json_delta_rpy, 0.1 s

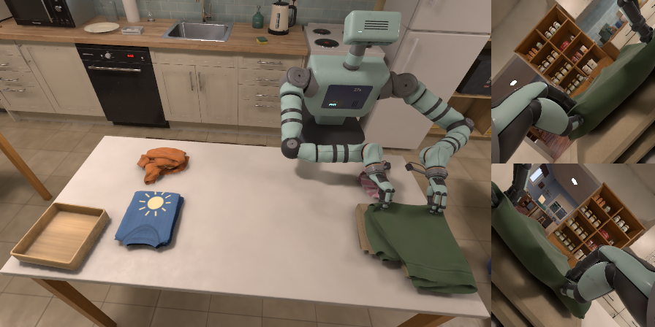R 586 60 890, 54 5 -84, 84 7 54, 1, tips 12 27 104, 18 40 105, 2 42 106. L 595 223 892, 53 -11 -84, -82 16 -54, 1, tips 15 -37 102, 19 -51 106, 4 -50 105. Base. Camera 1130 -440 1610, -72 1 -70, -1 100 2

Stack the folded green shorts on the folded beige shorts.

{"right": {"position": {"x": -4.9, "y": 0.5, "z": -3.6}, "rotation": {"roll": 0.0, "pitch": 0.8, "yaw": -0.5}, "grip": 0.00}, "left": {"position": {"x": -4.5, "y": 0.5, "z": -4.9}, "rotation": {"roll": 0.1, "pitch": 0.6, "yaw": 0.0}, "grip": 0.00}}
